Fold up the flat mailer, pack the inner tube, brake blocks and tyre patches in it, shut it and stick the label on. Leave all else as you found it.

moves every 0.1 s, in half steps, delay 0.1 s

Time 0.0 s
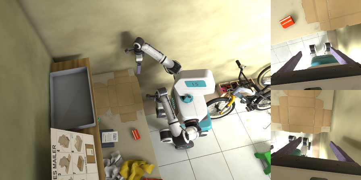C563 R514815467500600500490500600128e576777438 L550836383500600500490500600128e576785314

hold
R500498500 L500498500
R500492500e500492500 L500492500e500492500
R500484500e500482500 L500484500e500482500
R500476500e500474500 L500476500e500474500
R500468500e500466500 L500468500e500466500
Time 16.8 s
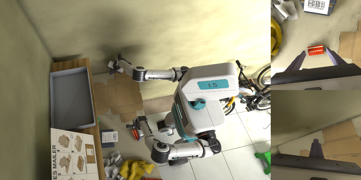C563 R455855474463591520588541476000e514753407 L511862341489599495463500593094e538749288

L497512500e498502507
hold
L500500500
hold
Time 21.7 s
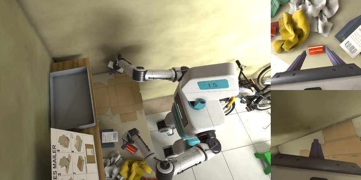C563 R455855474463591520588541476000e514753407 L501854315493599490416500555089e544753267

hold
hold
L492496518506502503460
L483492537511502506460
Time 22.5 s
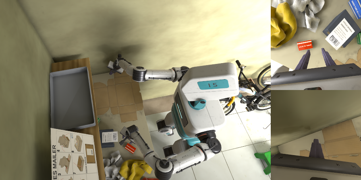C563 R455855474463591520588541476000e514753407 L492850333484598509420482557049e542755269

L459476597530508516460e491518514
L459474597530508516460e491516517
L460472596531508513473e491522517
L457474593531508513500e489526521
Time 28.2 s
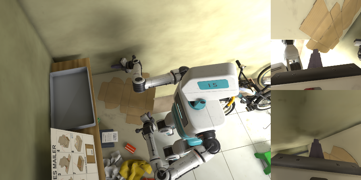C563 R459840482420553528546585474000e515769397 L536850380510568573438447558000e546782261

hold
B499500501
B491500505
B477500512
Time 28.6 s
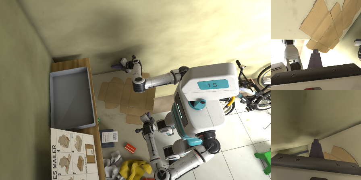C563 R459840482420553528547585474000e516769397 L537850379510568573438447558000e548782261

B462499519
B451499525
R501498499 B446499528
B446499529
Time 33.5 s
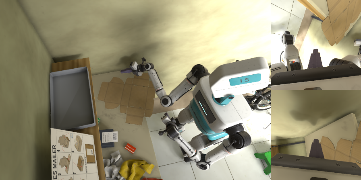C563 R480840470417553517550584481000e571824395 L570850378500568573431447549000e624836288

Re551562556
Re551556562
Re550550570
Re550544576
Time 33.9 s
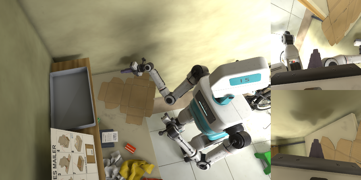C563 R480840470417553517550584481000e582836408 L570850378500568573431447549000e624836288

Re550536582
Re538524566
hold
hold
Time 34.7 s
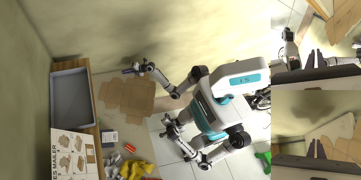C563 R485841467415552511549585482030e595844421 L573851375505563577420456541032e628838286

R561512466493480504540 L534506461521476451500
R563512465493480504532 L536506459521476449500
R561514466493480504500 L534506461521476449500e566512492
R562514468491480505500e570508509 L533506459521474449500
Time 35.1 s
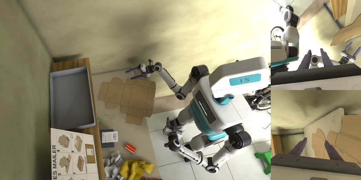C563 R498844459413549496549586484080e609846421 L581852366510547588403485519040e642841283

R564512466491480505500e585506525 L533506459521474449500
R563512465493480504500e589500533 L530506459521476449500
R563512465493480504500e592492536 L530506459522476450500
R563512465491480505500e589486530 L530506459522476450500
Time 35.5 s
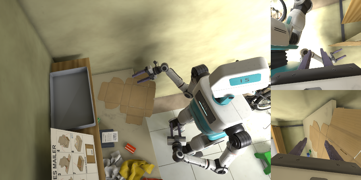C563 R512846452413545480548587487080e628846427 L588853357507528596402522500040e657842281

R564510466491478505500e588480531 L530504459521476449500
R564512466493478504500e582474528 L526506457521476449500
R564512466493480504500e582468528 L526506457521476449500
R564512463491480505500e583462532 L528508456521476449500
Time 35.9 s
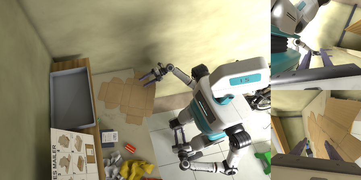C563 R527849445416541465547588489080e647841433 L594854348496511599419558490040e671840280

R565512465491478505500e575460529 L528508456522476450500
R565512468491478505500e565460524 L525508456522476450500
R565510465491480505500e559460517 L525510456521476449500
R565512465493480504500 L525518456519476450500
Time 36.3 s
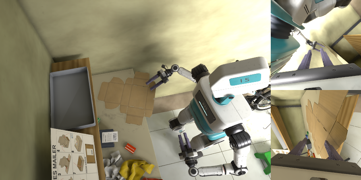C563 R541851437421535450545589491080e662832438 L600856338479500598450586490040e685835280

R565514465493480504500 L520542460518478457500
R560518465493480504500 L517572468516484467500
R538532465494484503500 L509592483508492482500
R516546470496488501500 L502596496502498493500
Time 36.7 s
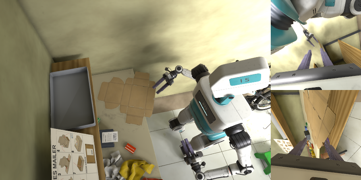C563 R553856430427530438544590492080e667828434 L603870331466496594474596495040e689835282

R498544477499494501500 L499578501499500499500
R494530487 L500552503
R495516494 L501526501
L500508500
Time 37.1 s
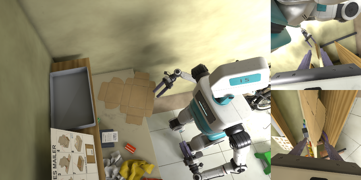C563 R553863426429529436543590493080e665830433 L603882331466496594474597495040e682838284

hold
hold
R494500503
R487500504
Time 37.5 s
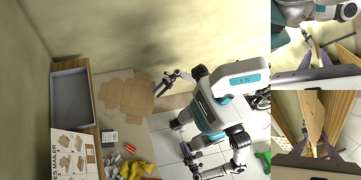C563 R552863426429529436543590493080e665831433 L603882331466496594474597494040e682838284

R477500505
R473500506
R470500506
R470500506
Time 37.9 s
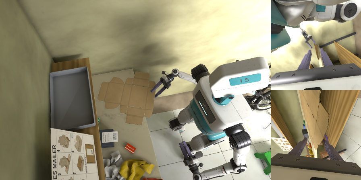C563 R546863427429529436543590493080e660833436 L603882331466497594474597494040e682838284

R476500506
R483498505
R491498502500500500500
R499500501
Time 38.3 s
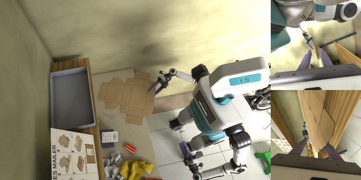C563 R542863428429529436543590493080e657835438 L603882331466497594474597494040e682838284

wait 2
R500500500500500500460
R500500500500500500460
R500500500500500500460
hold
R500500500500500500460
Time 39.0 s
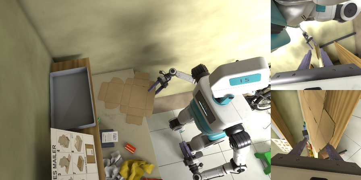C563 R543863428429529436543590493068e657835438 L603882331466497594474597494040e682838284

R500500500500500500460
R500500500500500500460
hold
hold
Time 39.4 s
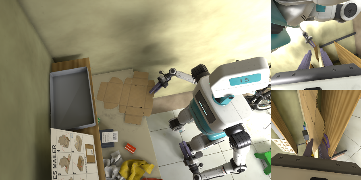C563 R542862428429529436543590493004e657835438 L603882331466497594474597494040e682838284

hold
hold
hold
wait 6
R503498500497500481500
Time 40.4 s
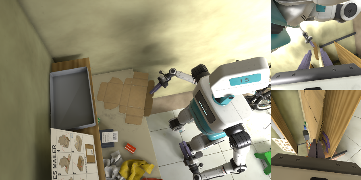C563 R542862428429528436542590493003e657835438 L603882331466497594474597494040e682838284

R503490500493500463500
R503484500491498449500
R500480500489498440500
R494484500487500436500e439488596
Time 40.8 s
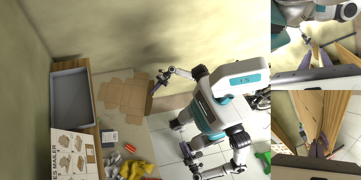C563 R543859429439544434565575490003e654831453 L603882331466496594474597494040e682838284

R486486502487500436500
R480490502487500436500
R479492500487500436500
R479494500487500436500
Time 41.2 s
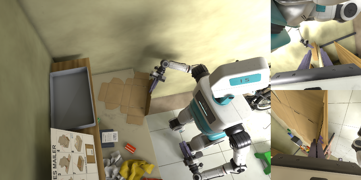C563 R539857429465562430592536486003e634828472 L603882331466497594474597494040e683838284

R479496503486500437500
R479500503489502437500
R477502502489502437500
R477504505490502439500
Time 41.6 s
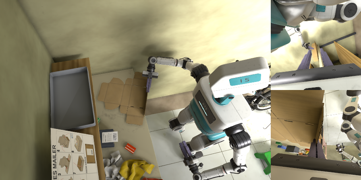C563 R535856429497566425598488485003e609821481 L603882331466497594474597494040e683838284

R479508503490500441500
R481508503491500449500e411474489
R489506502493502463500e438470497
R513502505499500493500e496470522
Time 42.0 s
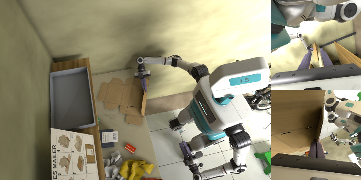C563 R531857430523556421585448487003e589814480 L603882331466497594474597494040e683838284

R540500502502494520500
R565500500501488537500e595500533
R578500499501484545500
R582504498499476550500e611504515
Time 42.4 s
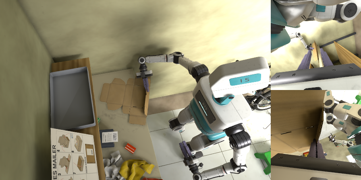C563 R540857431517561423593464491003e607812487 L603882331466497594474597494040e682838284

R581508494499468550500
R574514489496464547500
R566518486496460544500
R557520483495454539500
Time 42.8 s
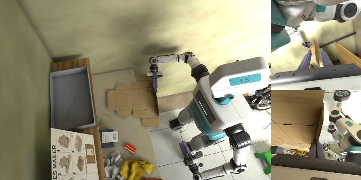C563 R557859429511566426599501515003e626815486 L603882331466496594474597494040e682838284

R549522480494452538500
R539522475494450535500
R531522472497448532500
R523520469499446528500
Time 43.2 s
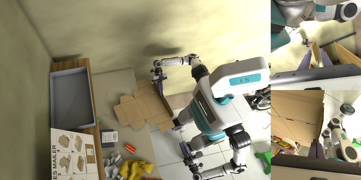C563 R567864424519568429583528548003e628816485 L603882331466497594474597494040e682838284

R514518465499446525500
R510516469499454520500
R507512478499466514500
R503506489500482508500
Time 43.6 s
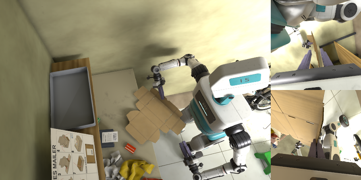C563 R570868418532572438553541574003e619817485 L603882331466497594474597494040e682838284

R502502496
hold
hold
L485498511
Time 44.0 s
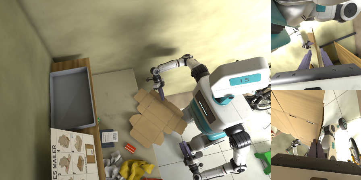C563 R571868417532572439549543576003e619817485 L603882331466497594474597494040e682838284

L469494523
L449488539
L432484551
L425484560
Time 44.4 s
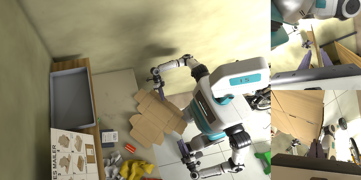C563 R571868417532572439549542576003e619817485 L595881337467496594474596495040e677841287

L424484559
L425484557
L428484555
L435486548
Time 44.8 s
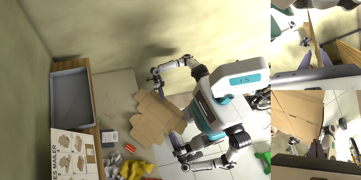C563 R571868417532572439549542576003e619817485 L578877350467496594474597495040e665845293

L446488541
L453490537
L457492533
L468494524
